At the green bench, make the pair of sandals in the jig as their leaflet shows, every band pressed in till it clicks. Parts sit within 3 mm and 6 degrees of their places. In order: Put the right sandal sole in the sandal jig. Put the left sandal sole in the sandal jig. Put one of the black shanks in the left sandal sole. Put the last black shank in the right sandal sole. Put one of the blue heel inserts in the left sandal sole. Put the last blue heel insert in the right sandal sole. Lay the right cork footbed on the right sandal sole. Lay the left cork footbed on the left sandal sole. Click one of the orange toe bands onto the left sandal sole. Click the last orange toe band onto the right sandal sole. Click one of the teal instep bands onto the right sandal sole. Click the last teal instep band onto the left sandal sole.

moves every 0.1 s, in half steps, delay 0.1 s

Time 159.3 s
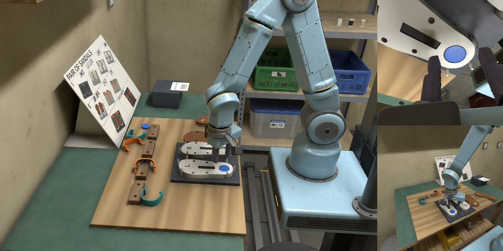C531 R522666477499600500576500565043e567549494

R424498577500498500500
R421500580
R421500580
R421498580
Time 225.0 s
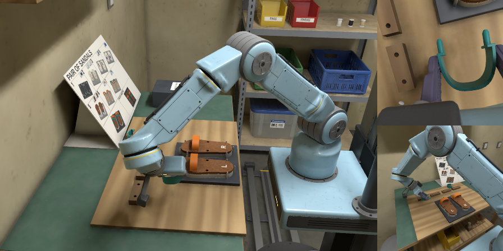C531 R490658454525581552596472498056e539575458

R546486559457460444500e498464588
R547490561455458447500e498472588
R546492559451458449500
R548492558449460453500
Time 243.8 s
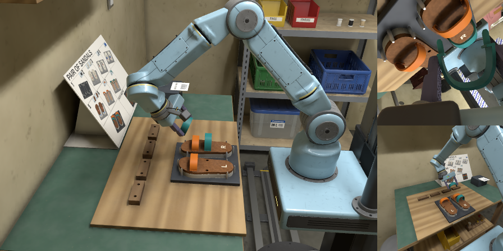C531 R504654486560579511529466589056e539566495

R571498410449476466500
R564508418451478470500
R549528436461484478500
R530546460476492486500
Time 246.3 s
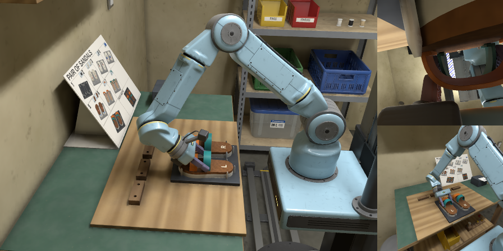C531 R519670467577564495508499600056e529577495

R497520499
R498520501
R498520501
hold
R498520501493498504500
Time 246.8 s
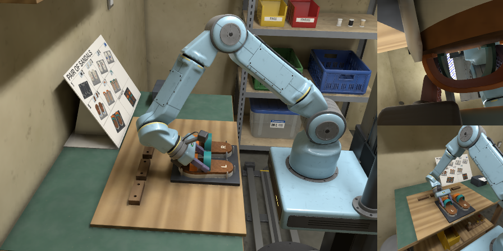C531 R519670467577563495508498600056e528578496

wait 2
R498510501495498503500
R498500501495498503510
R498498501497498502509
hold
R500498500
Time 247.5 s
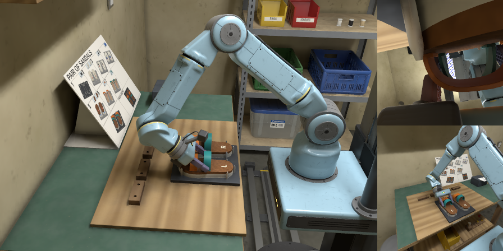C531 R519670467577564495507499600066e529577496

hold
R501500497
R499502494
hold
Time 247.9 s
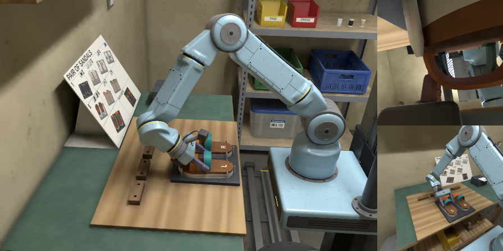C531 R519670467577564495507499600066e529577496

R499500498
hold
hold
R500480500
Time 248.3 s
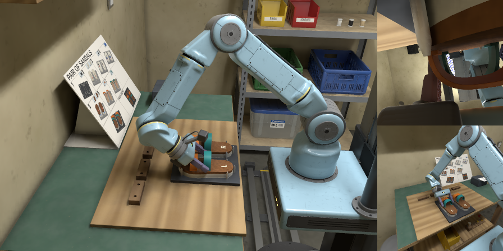C531 R519669466577564495507499600066e529577496

R500456500
R502432499
R500420500499500503500
R500422500499500507500
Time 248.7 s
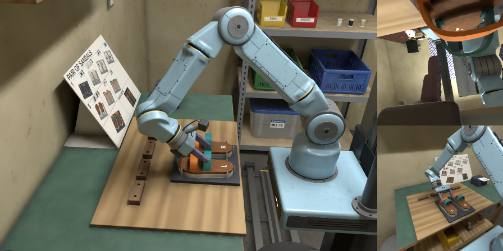C531 R519657466576565495507500600066e535570496

R500434500501500513500
R497454499501500522500
R496470500503500530500
R496480500503500535500
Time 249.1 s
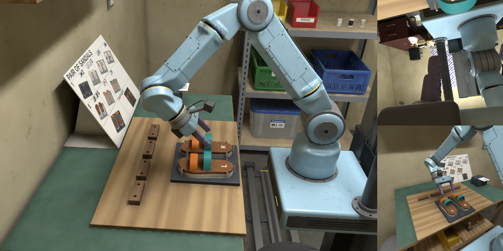C531 R518646466565576496507500600066e547560495

R496482500502500536500
R494482501503500537500
R494480501503500537500
R493480499502500536500
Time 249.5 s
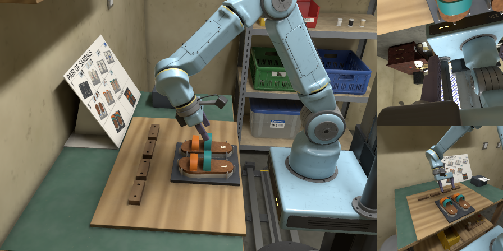C531 R517642466542591497507500600066e560552493

R493478499503500537500
R493480499503500537500
R494480501502500536500
R494482501501500531500
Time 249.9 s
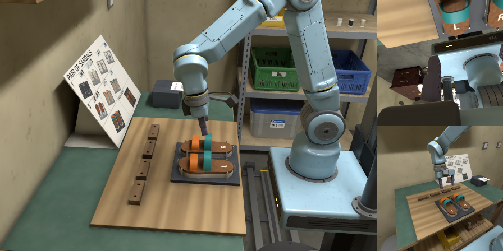C531 R515637466512599499507500600066e574546492

R496484500501500527500
R497488499501500518500
R498492501501500511500
R497498502501502506500
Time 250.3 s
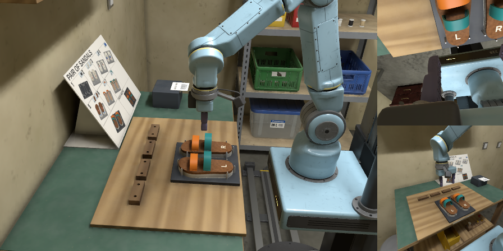C531 R515634466501600500507500600066e582544491

R500500500
hold
hold
hold
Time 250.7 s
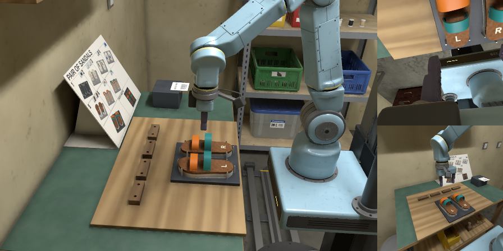C531 R515634466500600500508500600066e582544491

hold
hold
hold
hold
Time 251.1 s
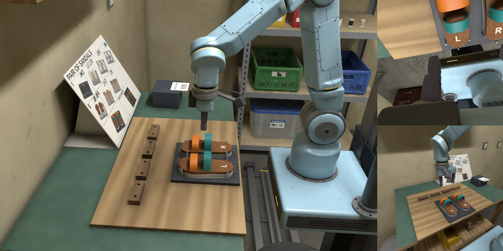C531 R515634466500600500508500600066e582544491

hold
hold
hold
hold
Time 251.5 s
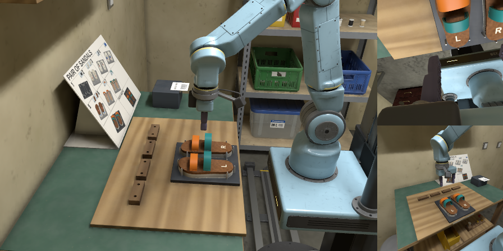C531 R515634466500600500508500600066e582544491

done
